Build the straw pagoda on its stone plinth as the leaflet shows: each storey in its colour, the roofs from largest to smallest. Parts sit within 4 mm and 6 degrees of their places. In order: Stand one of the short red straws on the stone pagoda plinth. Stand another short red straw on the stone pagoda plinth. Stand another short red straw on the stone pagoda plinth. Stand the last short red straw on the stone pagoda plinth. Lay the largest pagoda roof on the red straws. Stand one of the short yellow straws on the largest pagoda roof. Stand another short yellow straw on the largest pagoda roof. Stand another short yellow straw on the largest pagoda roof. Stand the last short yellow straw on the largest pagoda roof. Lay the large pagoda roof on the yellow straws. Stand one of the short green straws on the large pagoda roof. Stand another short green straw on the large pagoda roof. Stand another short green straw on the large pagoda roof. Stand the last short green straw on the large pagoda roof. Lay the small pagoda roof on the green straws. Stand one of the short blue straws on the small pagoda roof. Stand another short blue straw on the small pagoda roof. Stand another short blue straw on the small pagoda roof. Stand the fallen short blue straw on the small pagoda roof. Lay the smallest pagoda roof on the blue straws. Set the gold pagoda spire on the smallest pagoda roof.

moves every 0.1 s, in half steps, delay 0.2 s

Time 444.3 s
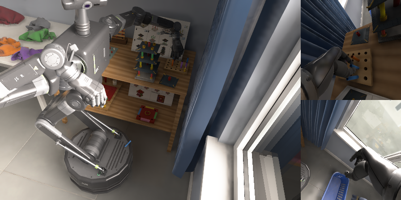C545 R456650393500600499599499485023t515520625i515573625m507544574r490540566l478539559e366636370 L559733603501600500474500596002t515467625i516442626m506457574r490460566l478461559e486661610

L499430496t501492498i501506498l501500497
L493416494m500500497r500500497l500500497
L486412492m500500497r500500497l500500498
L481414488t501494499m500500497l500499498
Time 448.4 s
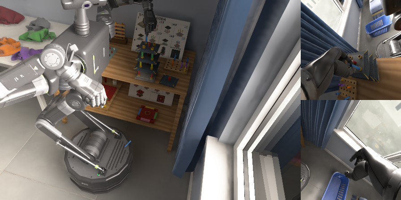C545 R456650393500600499599499485023t515520625i515573625m507544574r490540566l478539559e366635370 L504673576501600500474501597002t515466624i516443625m507455565r490458558l478459552e432649620

L502484499t500502500i500498500
L504466500t500503500i500497500
L512454504500498500500t500506500i499493500m500500502r500500502l500501501
L521454511500496500500t500511500i499488500m500499503l501502503
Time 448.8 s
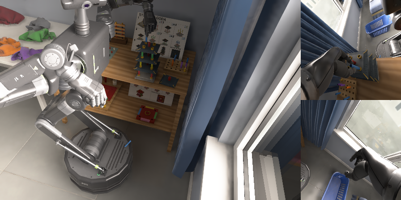C545 R456650393500600499599499485023t515520625i515573625m507544574r490540566l478539559e366635370 L504674576501600500474501597005t515468625i516442625m507455565r490458558l478459552e432650621

L543470522500494500500i499489500m500501506r501503504l501502503
L560492533503492501500i500492500m500501504r501502504l500501505
L576514544503490501500
L585530549503488501500m500500502r500500502
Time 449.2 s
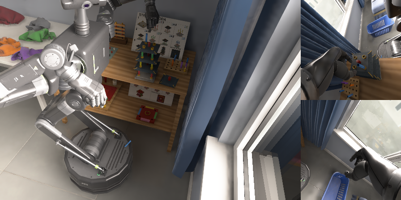C545 R456650393500600499599499485023t515520625i515573625m507544574r490540566l478539559e366635370 L508665578501600499472501596020t515477625i515430625m507455568r490459560l479461555e438649621

L587544550502486499500m500501504r500500502l501500502
L584552547502484499500
L582560546502484499500
L579562545502484499500r499499501
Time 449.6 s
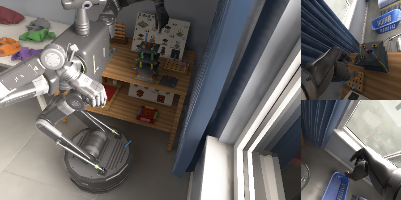C545 R456650393500600499599499485023t515520625i515573625m507544574r490540566l478539559e366635370 L524671588500600500464500593023t515480625i515427625m507456572r491461564l478461559e448648622

L576566544502484499500
L573570541503482501500
L571576540504484500500
L565578537504484499500
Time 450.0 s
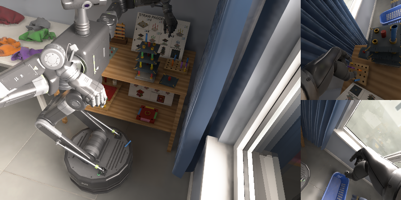C545 R456650393500600499599499485023t515520625i515573625m507544574r490540566l478539559e366635370 L541684598499600501453499588023t515480625i515427625m507457574r490460565l479461560e458648621

L563584536502484499500
L557588532502484499500
L551592528502486499500
L540588521502488499500
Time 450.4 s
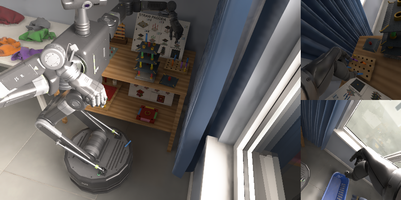C545 R456650393500600499599499485023t515520625i515573625m507544574r490540566l478539559e366635370 L554700607498600502443498582023t515480625i515427625m507457574r490460566l479461560e469650618

L526578514502492499500
L516566509502494499500
L508548503502496499500
L504530499
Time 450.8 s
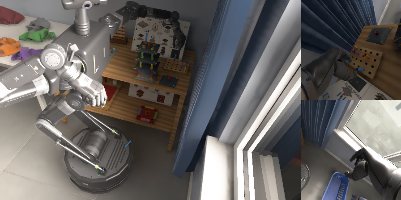C545 R456650393500600499599499485023t515520625i515573625m507544574r490540566l478539559e366636370 L562718612498600502437497577023t515480625i515427625m507457574r490460566l479461560e478655615

L503514497502498499500
hold
hold
hold
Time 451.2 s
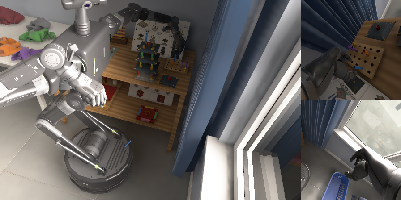C545 R456650393500600499599499485023t515520625i515573625m507544574r490540566l478539559e366636370 L563726612498600503435496576023t515480625i515427625m507457574r490460566l479461560e480657614

L502518499t500494500i500505500
L502536499
L502538499t500494500i500505500
L501524497t500495500i500505500
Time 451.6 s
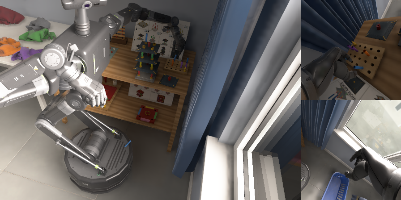C545 R456650393500600499599499485023t515520625i515573625m507544574r490540566l478539559e366636370 L563727612498600503435496576021t515479625i515428626m507457574r490460566l479461560e480657614

L499510498t500495500i500505500
L499502498t500495500i500505500
Lt500495500i500506500e500496500
Lt500495500i500506500
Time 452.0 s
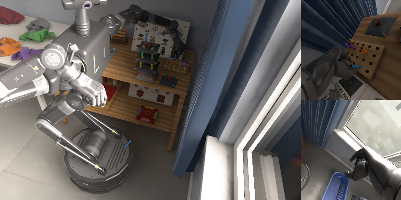C545 R456650393500600499599500485023t515520625i515573625m507544574r490540566l478539559e366636370 L563733612498600503435496576011t515471625i515434626m507457574r490460566l479461560e481659613

L504498499t500495500i501506500
Lt500495500i501506500
Lt500498499i500503499
L501490497t501494497i501506497m500500498r500500499l500499499
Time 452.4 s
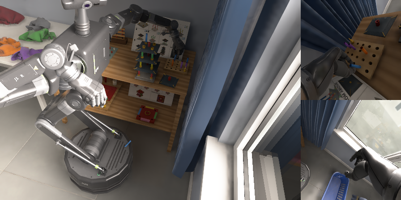C545 R456650393500600499599499485023t515520625i515573625m507544574r490540566l478539559e366636370 L563733612498600503435496576002t515466625i516441626m507457574r490460566l479461560e482659613

L501474497t501492497i501507497m500500497r500500497l500500497
L501452497t500491498i501507498m500500497l501500497
L498430494499504498500t500492498m500500497r500500497l501500497
L492418490501508497500i501508498m500500497r500500497l501499497
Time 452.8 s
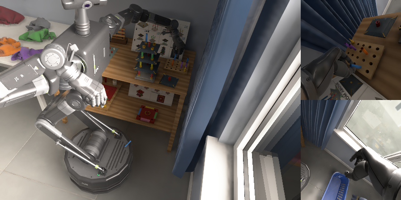C545 R456650393500600499599500485023t515520625i515573625m507544574r490540566l478539559e366636370 L563731612498600503435496576001t515465624i516442625m507457573r490460564l479461559e481658613

L488414485501510497500m500500497
L484414480501510497500t501493498m500500497r500499497l500500498
L479418474500512496500
L473420469500514496500m500500497l500499498
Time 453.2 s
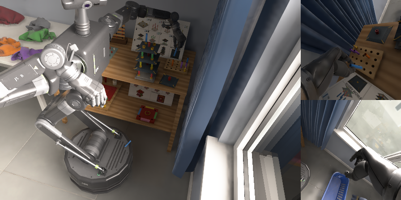C545 R456650393500600499599499485023t515520625i515573625m507544574r490540566l478539559e366636370 L562715611500600504438497579000t515464624i516442626m507457569r490460561l479460555e476654616

L469424464500514496500
L465426460501512497500m500499498r500499499
L462430457501514497500
L461434453500514496500
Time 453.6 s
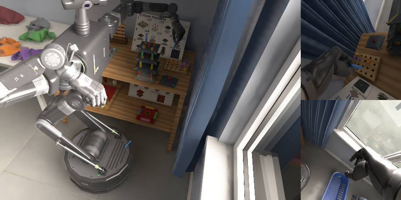C545 R456650393500600499599500485023t515520625i515573625m507544574r490540566l478539559e366635370 L557699605504600504446499584000t515465624i516442626m507456566r490459558l479459553e469650618

L458438452500516496500e466500511
L455440449500516496500e471504507
L455444449500514496500
L452448446500514496500
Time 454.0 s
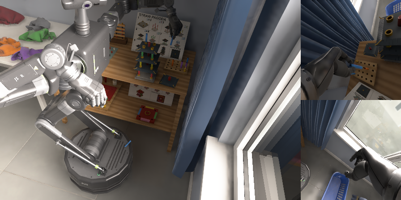C545 R456650393500600499599500485023t515520625i515573625m507544574r490540566l478539559e366635370 L548685596508600505454499589001t515465624i516442626m507455565r490459558l479459553e461649620

L449452444500514496500
L448454443500514496500
L448458441501514497500
L448462441501514497500
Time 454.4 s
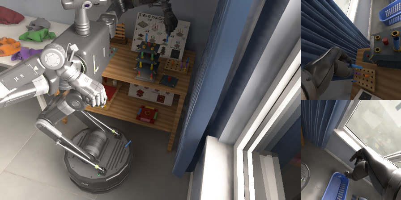C545 R456650393500600499599500485023t515520625i515573625m507544574r490540566l478539559e366635370 L538674585512599505464500593001t515465624i516442626m507455565r490459558l479459553e455649621

L447466439501514497500
L444470438500512496500
L444476438500510496500
L448488443499510498500
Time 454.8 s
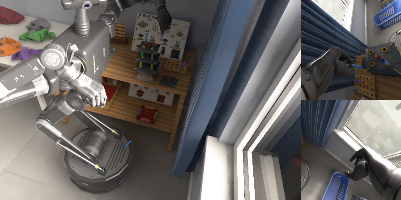C545 R456650393500600499599500485023t515520625i515573625m507544574r490540566l478539559e366635370 L526666573516599505473500596001t515465624i516442626m507455565r490459558l479459553e452649621

L456504450500508500500
L471514464500506500500
L487520482
L497518493
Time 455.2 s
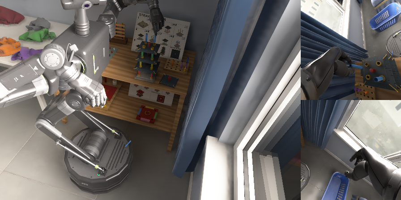C545 R456650393500600499599499485023t515520625i515573625m507544574r490540566l478539559e366635370 L515664561519598504480499598001t515465624i516442626m507455565r490459558l479459553e448649622

hold
L502502499
hold
hold
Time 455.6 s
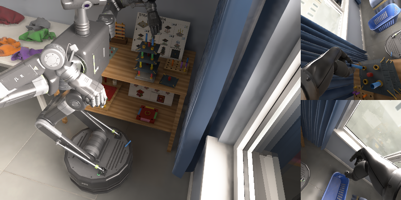C545 R456650393500600499599500485023t515520625i515573625m507544574r490540566l478539559e366635370 L513667558519598504481500598001t515465624i516442626m507455565r490459558l479459553e446649622

hold
L504510500496500501500e492508501
L506520504493500503500
L505522502
L503520501
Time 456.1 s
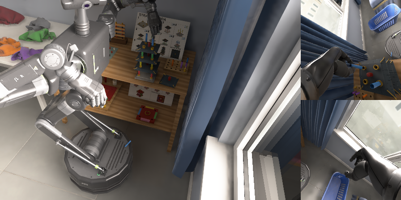C545 R456650393500600499599499485023t515520625i515573625m507544574r490540566l478539559e366635370 L513668559518598503481500598001t515465624i516442626m507455565r490459558l479459553e446650622

L502516499500500500500
L502512499
hold
L502502499
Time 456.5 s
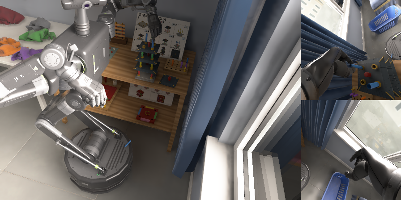C545 R456650393500600499599499485023t515520625i515573625m507544574r490540566l478539559e366635370 L514672559518598500481503598001t515465624i516442626m507455565r490459558l479459553e443650622

hold
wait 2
L501504497t501496499i501504499
L501510497t500501500i500501500
L504510499i500499500
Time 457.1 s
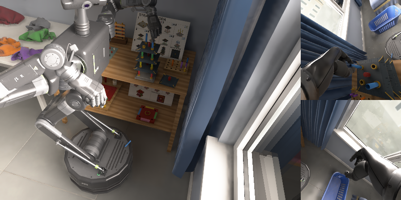C545 R456650393500600499599499485023t515520625i515573625m507544574r490540566l478539559e366635370 L514673559518598500481503598001t515465624i516442626m507455565r490459558l479459553e443650622

L504502499t500502500i500498500
L502482499t500502500i500498500
L503464501t500503500i499497500
L515456507500496500500t500508500i499492500m500501503r500500502l500501502
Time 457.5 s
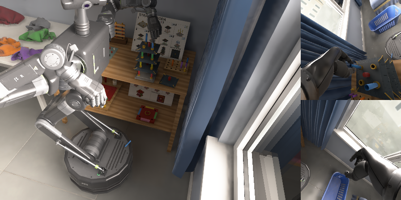C545 R456650393500600499599499485023t515520625i515573625m507544574r490540566l478539559e366635370 L514675559518598500481503598004t515467625i516441626m507455565r490459558l479459553e442650622

L529460515499492503500t500512500i499487500m500501505r500502503
L552480530499488503500m499500504r500501506l500501505
L574502543499484503500t500505500m499499504
L587524550500480504500m500499503l501500504
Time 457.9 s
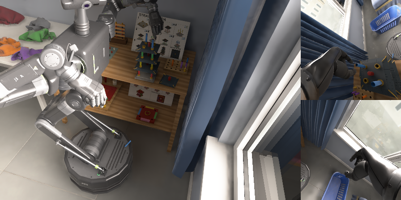C545 R456650393500600499599499485023t515520625i515573625m507544574r490540566l478539559e366635370 L516667561517599500478503598015t515474625i515433626m507456568r490459560l478460554e447650622

L591538555498476505500i500500499m500500502r500500502l500500502
L594548556498472505500m500500502r500500502
L589552554500472504500
L588558552500470504500m500500502
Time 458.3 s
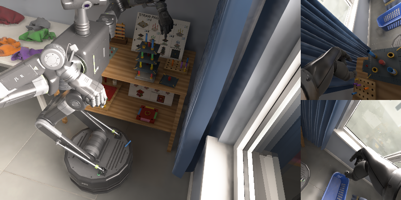C545 R456650393500600499599499485023t515520625i515573625m507544574r490540566l478539559e366635370 L533671571514599501465504594023t515479625i515426626m506456572r490460564l479461559e454649621

L587560550498470505500
L587564550498468505500m500501501
L585566549500468504500
L582570548499470503500
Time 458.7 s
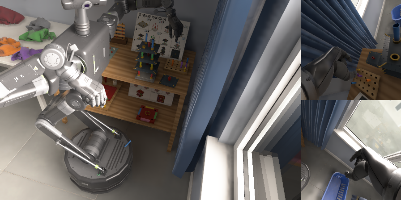C545 R456650393500600499599499485023t515520625i515573625m507544574r490540566l478539559e366636370 L551682582509600502446504584023t515479625i515427625m506456574r490460566l478461559e463649620

L580572547499470503500
L577574546500470504500
L574578543500472504500
L571584540499474503500e561520470
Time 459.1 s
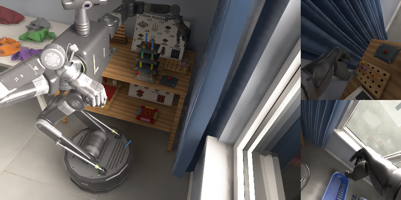C545 R456650393500600499599499485023t515520625i515573625m507544574r490540566l478539559e366636370 L567697593505600501429503570022t515479625i515427625m506457574r490460566l478461559e474651617

L565584537499478503500
L549574528499482503500
L532568518501486502500
L518550508
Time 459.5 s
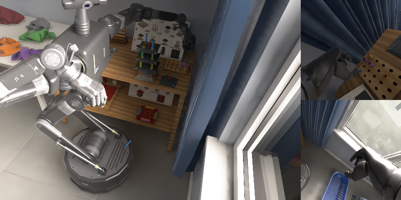C545 R456650393500600499599499485023t515520625i515573625m507544574r490540566l478539559e366636370 L581714602501600500417501556022t515479625i515427625m506457574r490460566l478461559e487656610

L509532501500496500500
L504516499
hold
hold
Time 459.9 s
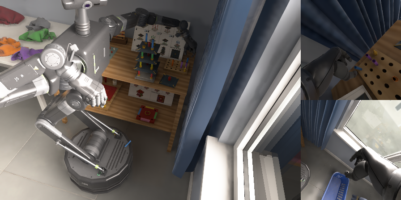C545 R456650393500600499599499485023t515520625i515573625m507544574r490540566l478539559e366636370 L586725604500600500414500551022t515479625i515427625m506457574r490460566l478461559e493661606

hold
L500518500t500494500i500504500
L502536499502498499500
L501538497t500494500i500504500
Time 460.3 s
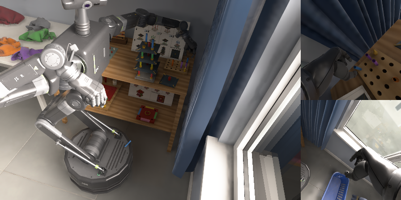C545 R456650393500600499599499485023t515520625i515573625m507544574r490540566l478539559e366636370 L586726604500600500414500550022t515479625i515427625m506457574r490460566l478461559e493661606

L502524499t500495500i500504500
L502510499t500495500i500504500
Lt500495500i500504500
Lt500495500i500504500
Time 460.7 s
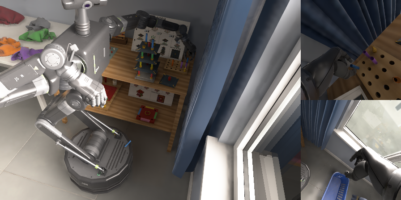C545 R456650393500600499599500485023t515520625i515573625m507544574r490540566l478539559e366636370 L586733605500600500413500549012t515471625i515432625m506457574r490460566l478461559e494664604

Lt500495500i500504500
Lt500495500i500505500
Lt499495500i500505500
Lt500495500i501505500
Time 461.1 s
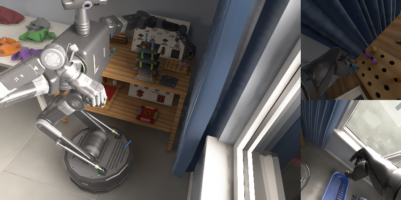C545 R456650393500600499599500485023t515520625i515573625m507544574r490540566l478539559e366636370 L586733605500600500413500549004t515465625i515436625m506457574r490460566l478461559e494664604

Lt500499499i500501499
Lt501495498i501505498m500500499r500500499
L502498499t501492497i501507498m500500497r500500497l501500497
L502482499
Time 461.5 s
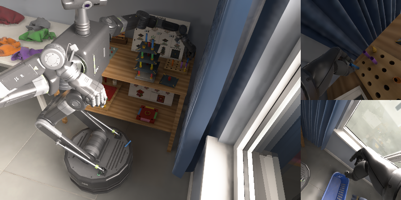C545 R456650393500600499599500485023t515520625i515573625m507544574r490540566l478539559e366636370 L586733605500600500413500549000t515463625i516439625m506457574r490460566l478461559e494664604

L499462498m500500497r500500497
L492440495500502500500t501493498m500500497r500500497l500500498
L482426492500504500500m500500497l500500498
L471420485500504500500m500500497r500500497l500499498
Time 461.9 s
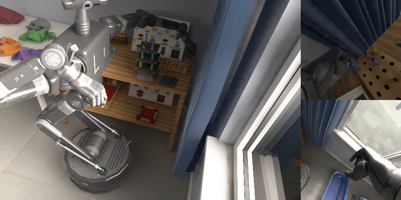C545 R456650393500600499599500485023t515520625i515573625m507544574r490540566l478539559e366636370 L586728605500600500413500550000t515462624i516440625m506457571r490460562l479461556e493663605

L463422480500506500500
L455424476498506501500m500500497r500499498l500499498
L452426475498506501500
L450430474501506502500
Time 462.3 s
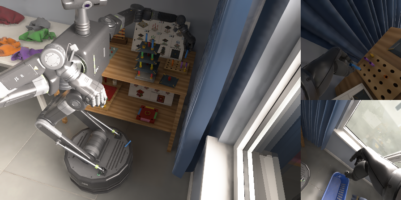C545 R456650393500600499599500485023t515520625i515573625m507544574r490540566l478539559e366636370 L579712601501600500415500553000t515462624i516440625m506456567r490460559l479460554e485656611

L447434473501508502500m500499498r499499499
L446434471500508500500
L446436471498508501500
L444438472499508503500
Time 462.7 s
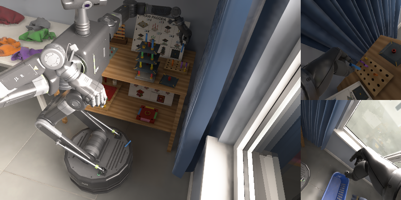C545 R456650393500600499599500485023t515520625i515573625m507544574r490540566l478539559e366636370 L568698596501600501418500557000t515462624i516440625m507456565r490459558l478459553e474652616

L442438471499508503500
L442440471500508500500e457496512
L439442469500508500500e459502511
L439444469501506502500
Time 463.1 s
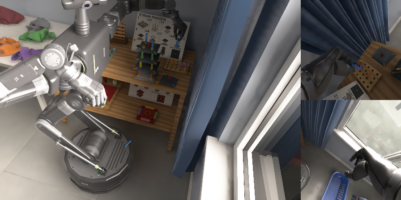C545 R456650393500600499599500485023t515520625i515573625m507544574r490540566l478539559e366635370 L556685590501600500421500561000t515462624i516440625m507455564r490458558l478459553e465649619

L439444468499506503500
L437448468499508503500
L434450467500508500500
L434452467500506500500
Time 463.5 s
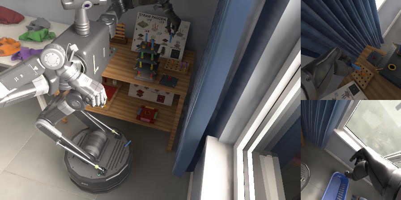C545 R456650393500600499599500485023t515520625i515573625m507544574r490540566l478539559e366635370 L542673584500600501424500565000t515462624i516440625m507455564r490458558l478459553e457649621

L433456465499506503500
L433464465499506503500
L434476467500506500500
L447496473e466512500
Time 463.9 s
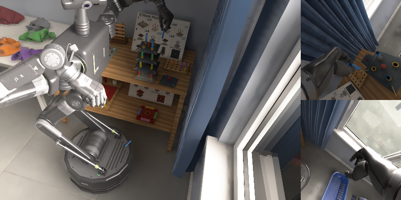C545 R456650393500600499599500485023t515520625i515573625m507544574r490540566l478539559e366635370 L528664577501600501427500568000t515462624i516440625m507455564r490458558l478459553e449649621

L463516480499504503500e466512500
L481526488
L494526496
L502514499
